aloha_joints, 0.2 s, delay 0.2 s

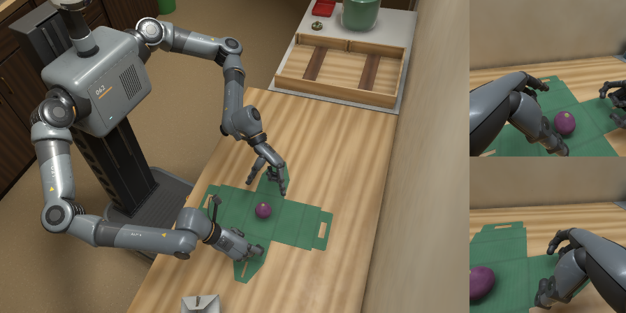R joints 41 52 -42 76 -116 40 -128, 688 -160 793, 11 55 -83, 96 -28 -6, 29, tips 17 16 108, 27 78 109, 6 44 75, -13 40 67. L joints 50 47 -62 102 31 -45 100, 655 9 853, 10 -61 -79, -98 -17 1, 71, tips 17 13 122, 29 -106 124, 6 -44 80, -13 -40 66. Torso joints 566. Base. Camera 1004 -581 1859, -39 50 -78, 85 52 -9
[0.868, 0.818, -1.084, 1.780, 0.540, -0.788, 1.743, 0.74, 0.017, 0.013, 0.122, 0.029, -0.106, 0.124, 0.006, -0.044, 0.080, -0.013, -0.040, 0.066, 0.714, 0.904, -0.733, 1.323, -2.021, 0.693, -2.229, 0.30, 0.017, 0.016, 0.108, 0.027, 0.078, 0.109, 0.006, 0.044, 0.075, -0.013, 0.040, 0.067, 0.566, 0.000, 0.000, 0.000]

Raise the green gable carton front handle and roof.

[0.882, 0.821, -1.086, 1.801, 0.548, -0.825, 1.743, 0.64, 0.017, 0.005, 0.124, 0.028, -0.097, 0.125, 0.006, -0.044, 0.075, -0.013, -0.040, 0.067, 0.714, 0.904, -0.733, 1.324, -2.021, 0.692, -2.229, 0.30, 0.017, 0.015, 0.108, 0.027, 0.078, 0.109, 0.006, 0.044, 0.076, -0.013, 0.041, 0.067, 0.566, 0.000, 0.000, 0.001]
